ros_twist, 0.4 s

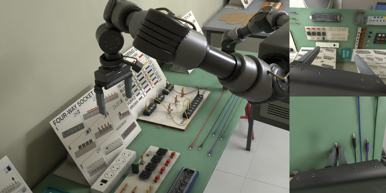R 557 -506 14, 0 0 -100, -98 -20 0, 8. L 450 470 429, 0 0 -100, 0 100 0, 110. Base. Camera -252 1170 998, 56 -67 -49, -78 -62 -5

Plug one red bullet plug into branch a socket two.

right_twist: {linear: {x: 0.001, y: 0.000, z: 0.002}, angular: {x: 0.00, y: 0.00, z: 0.00}}
right_gripper: {position: 0.023}
left_twist: {linear: {x: 0.000, y: 0.000, z: 0.000}, angular: {x: 0.00, y: 0.00, z: 0.00}}
left_gripper: {position: 0.110}
cmd_vel: {linear: {x: 0.000, y: 0.000}, angular: {z: 0.000}}
